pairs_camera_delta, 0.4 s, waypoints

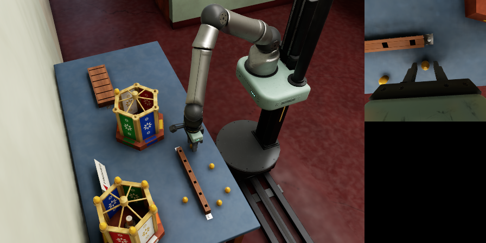R 44 104 1456, 0 64 77, -36 -71 60, 42. Camera 1202, 0 -64 -76

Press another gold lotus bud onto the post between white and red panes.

position x=+0 y=+3 z=+4 rotation rx=+0.0 ry=-0.1 rz=+0.0 grip=-40
